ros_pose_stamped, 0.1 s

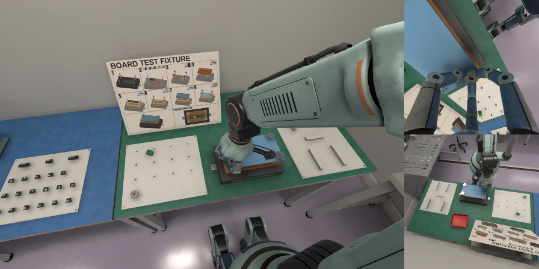R 276 60 121, 0 0 -100, -43 90 0, 20, tips 0 -18 145, 15 9 145, -15 10 146. Base. Head -10 56. Camera 50 198 643, 55 -10 -83, -17 -98 0
pose: {position: {x: 0.2765, y: 0.0598, z: 0.1207}, orientation: {x: 0.219, y: -0.976, z: 0.000, w: 0.002}}
gripper: {position: 0.0202}
thumb: {thumb_x: 0.0000, thumb_y: -0.0183, thumb_z: 0.1455}
index: {index_x: 0.0154, index_y: 0.0089, index_z: 0.1452}
middle: {middle_x: -0.0154, middle_y: 0.0097, middle_z: 0.1455}
base: {forward: 0.0000, left: 0.0000, turn_left: 0.000}
head: {pan: -0.175, tilt: 0.976}

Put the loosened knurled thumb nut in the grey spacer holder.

pose: {position: {x: 0.2765, y: 0.0598, z: 0.1221}, orientation: {x: 0.462, y: -0.887, z: 0.001, w: 0.002}}
gripper: {position: 0.0056}
thumb: {thumb_x: 0.0000, thumb_y: 0.0000, thumb_z: 0.1357}
index: {index_x: -0.0063, index_y: -0.0049, index_z: 0.1308}
middle: {middle_x: 0.0066, middle_y: -0.0054, middle_z: 0.1305}
